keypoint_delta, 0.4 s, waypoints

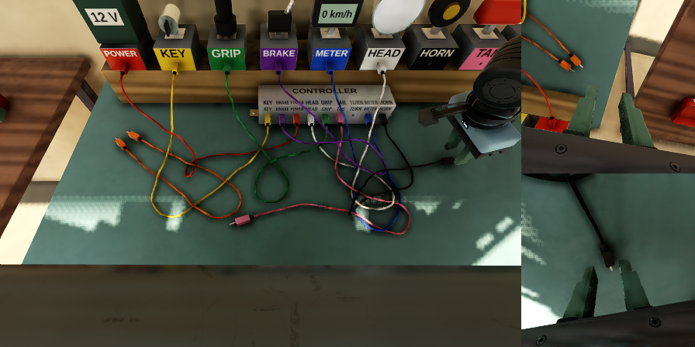R 405 415 289, 30 95 4, -14 0 99, 27. L -401 259 249, 1 95 31, -100 1 1, 27. Base. Head 0 60. Camera 459, 0 87 50, 100 0 0

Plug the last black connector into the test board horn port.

R497532501499499498501499498 L500500500 B500500500
